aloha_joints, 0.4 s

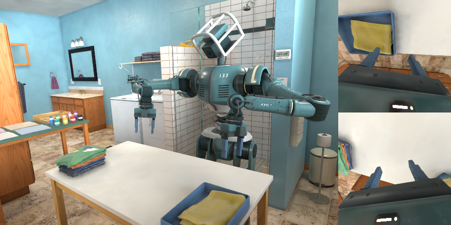R joints 87 66 -90 124 79 -83 22, 405 -261 1048, 17 0 -99, -58 81 -10, 74. L joints 61 58 -65 122 69 -93 134, 415 234 1025, 18 0 -98, -95 27 -18, 79. Torso joints 493. Base. Camera 1231 593 1382, -76 -62 -20, -62 78 -5
[1.070, 1.011, -1.126, 2.136, 1.197, -1.625, 2.333, 0.72, 1.518, 1.158, -1.567, 2.167, 1.383, -1.452, 0.388, 0.67, 0.493, 0.000, 0.000, 0.000]

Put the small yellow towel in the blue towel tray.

[1.096, 1.026, -1.099, 2.280, 1.271, -1.701, 2.352, 0.86, 1.532, 1.208, -1.542, 2.269, 1.415, -1.493, 0.474, 0.84, 0.493, 0.000, 0.000, 0.000]
